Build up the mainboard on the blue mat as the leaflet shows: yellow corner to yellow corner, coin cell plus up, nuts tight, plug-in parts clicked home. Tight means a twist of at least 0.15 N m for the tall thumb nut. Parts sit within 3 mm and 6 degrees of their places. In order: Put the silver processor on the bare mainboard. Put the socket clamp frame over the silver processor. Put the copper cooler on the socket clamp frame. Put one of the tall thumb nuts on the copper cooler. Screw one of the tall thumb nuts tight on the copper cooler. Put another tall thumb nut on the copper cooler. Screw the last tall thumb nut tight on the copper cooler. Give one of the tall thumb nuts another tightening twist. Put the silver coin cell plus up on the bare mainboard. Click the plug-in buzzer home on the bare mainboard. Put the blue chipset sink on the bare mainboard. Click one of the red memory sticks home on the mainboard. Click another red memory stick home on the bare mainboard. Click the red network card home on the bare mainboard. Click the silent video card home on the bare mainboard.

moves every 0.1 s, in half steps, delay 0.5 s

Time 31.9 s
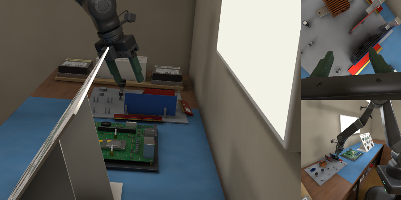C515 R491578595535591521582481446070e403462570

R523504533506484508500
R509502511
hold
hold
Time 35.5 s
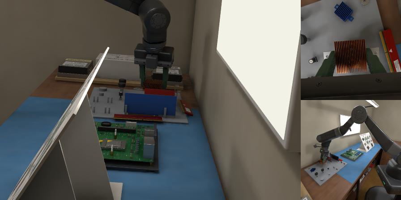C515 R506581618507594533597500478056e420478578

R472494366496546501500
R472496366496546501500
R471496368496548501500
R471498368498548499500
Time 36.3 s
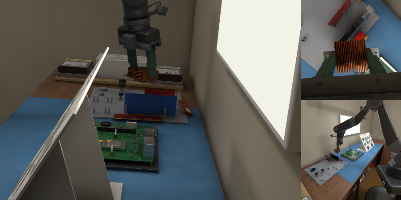C515 R496569567519596518566501425056e405460555

R472516372500546494500
R477528389502540494500
R482540411502532494500
R486552447499518496500
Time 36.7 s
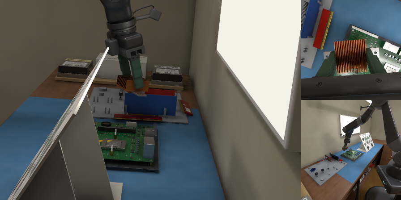C515 R490570538527596510536499407056e401457545

R493554478499508497500
R498534495
hold
hold
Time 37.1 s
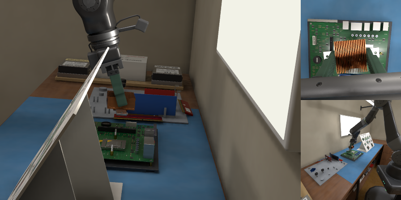C515 R485575513532595502505500400056e402458536

hold
hold
hold
hold
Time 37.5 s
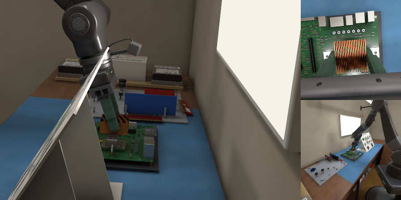C515 R484585507534594499499500400056e406461534

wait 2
R497498503
R497502503
R496506501
R496508501
R497508501
R497506501
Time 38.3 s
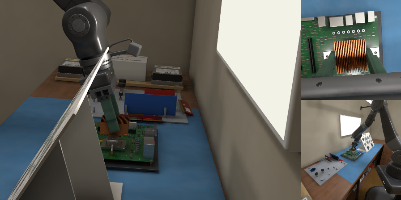C515 R484585508534594499499500400056e407461534

R498506499
R498506499
R497506501
R496504501
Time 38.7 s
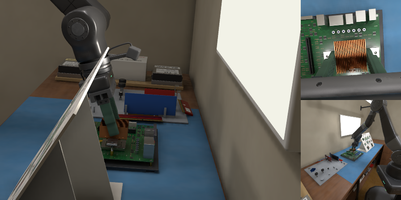C515 R484587508534594499499500400056e408462534

hold
hold
R497500501500500500510
R497500501500500500509
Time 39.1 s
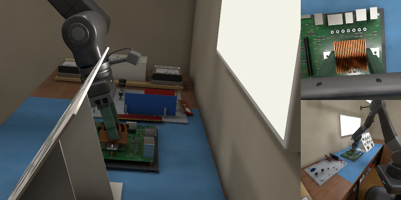C515 R484589508534594499499500400056e410463534

hold
hold
hold
hold
R498492499
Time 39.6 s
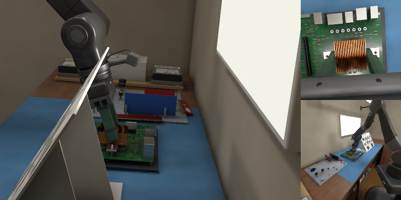C515 R484590508534594499499500400056e410463534

R498468499
R498446506
R500448525501496498500
R500464551499492496471
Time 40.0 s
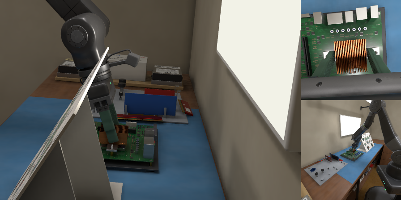C515 R484590508534594500499500400065e410463534

R500482587499486491500
R500492616499482489500
R500496629499480489500
R499496633499478491500
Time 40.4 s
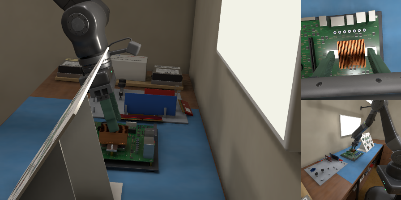C515 R484582510534594500500500400065e404459536

R498496635501478492500
R498496637500478494500
R498496637501478496500
R498496637503478497500
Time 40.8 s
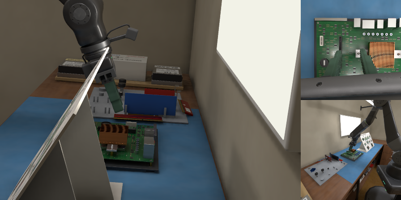C515 R484579533540591504512499401036e400457546

R498496637503478497500
R496496636503476499500
R496496634501476503500
R496498634498478506500
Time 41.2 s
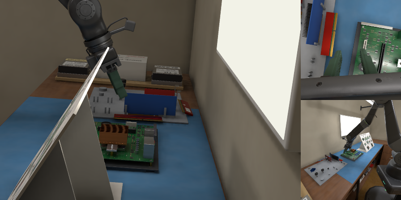C515 R484579562543590510528497404036e398456557

R495500633494478511500
R493502631490478516500
R492504628485478520500
R490504628481478525500
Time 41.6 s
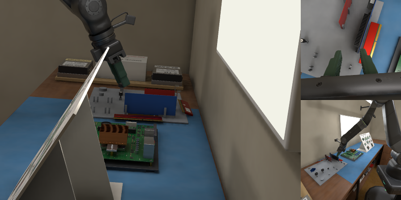C515 R484578592541589518544498410036e397458569

R490506623477480530500
R490506611476482532500
R490504585482486528500
R493502557488490521500
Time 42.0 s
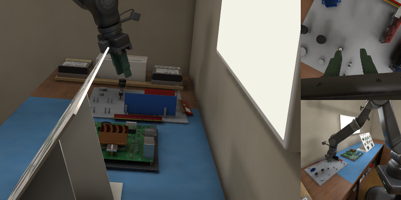C515 R483579621528595516558497419036e400465583

R495500526494494511500
hold
hold
R501498498
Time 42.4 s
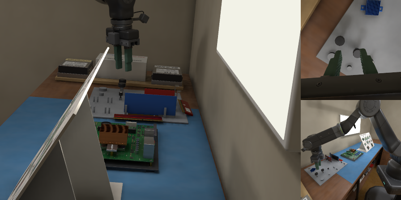C515 R481580645505600502569498428036e407480600

R501502498
R501518498
R501536498
R501546498
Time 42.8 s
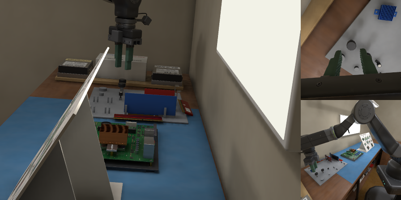C515 R481580648500600500571500430036e409484603

R501542498
R499532497
R499520497
R498508499
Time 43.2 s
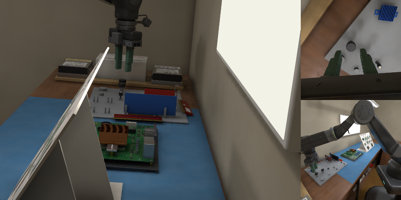C515 R481585648500600500571500430036e410486604

hold
hold
hold
hold
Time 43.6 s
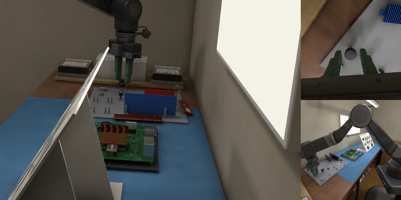C515 R481592648500600500571500430036e412489605

R501498498
hold
R499498496
R499498497
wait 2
R499498497500500500474
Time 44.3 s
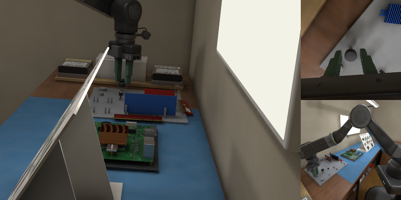C515 R481593648500600500571500430036e412489605

hold
hold
hold
hold
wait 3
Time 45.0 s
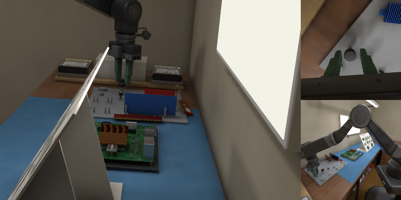C515 R481593648500600500571500430036e412489605

R498470499
R498442495500502500500
R490430480500508500500
R481440456500516500500
R469460424500528500500
R460480395500536500500
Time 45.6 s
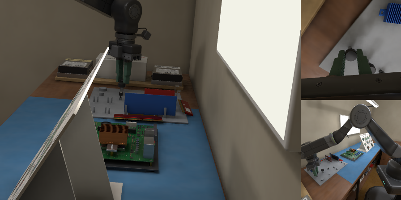C515 R481592648500600500571500430022e411488605

R457490379500542500500
R460492374499546502500
R469494373499546502500
R476496371500546500500
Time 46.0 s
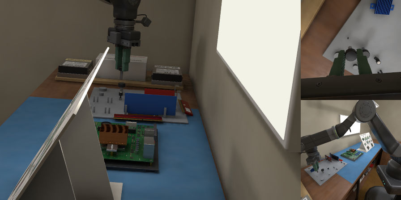C515 R479579641500600500565500424022e406477597

R485496370498548499500
R492498368498548499500
R498500368500548500500
R500498369500548500500
